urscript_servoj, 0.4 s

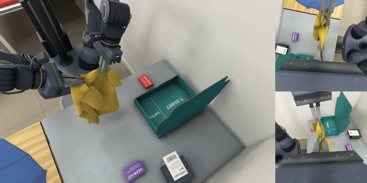R joints -2 22 28 68 16 77 -62, 470 0 462, 3 77 -64, 100 -4 0, 7. L joints -38 21 -26 59 12 99 -70, 464 99 449, 4 -40 -92, -100 -9 0, 4. Torso joints 444. Base. Camera 887 -8 985, -43 27 -86, 53 85 0
servoj([-0.0407, 0.3841, 0.4912, 1.1790, 0.2767, 1.3486, -1.0896]) # right
rq_move(240) # right
servoj([-0.6577, 0.3723, -0.4608, 1.0218, 0.2132, 1.7255, -1.2162]) # left
rq_move(246) # left
set_torso([0.444])
set_base([0.000, 0.000, 0.0000])

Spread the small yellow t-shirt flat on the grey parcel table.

servoj([-0.0359, 0.3524, 0.4964, 1.2418, 0.2884, 1.3162, -1.0938]) # right
servoj([-0.7271, 0.4293, -0.5183, 0.8910, 0.1181, 1.8769, -1.2464]) # left
rq_move(250) # left
set_base([0.000, 0.000, -0.0001])
